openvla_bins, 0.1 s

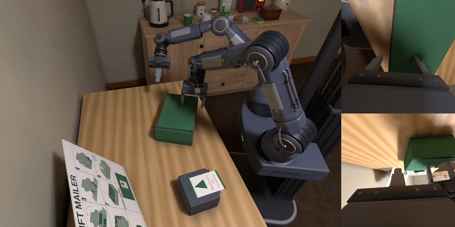R -68 -175 1097, -10 98 -15, 99 8 -10, 0. L 105 -45 1015, -5 73 68, -99 -12 6, 85. Base. Camera 758, -1 -73 -68

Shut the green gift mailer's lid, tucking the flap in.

131 115 130 128 128 128 0 128 129 129 128 128 128 197 128 128 128
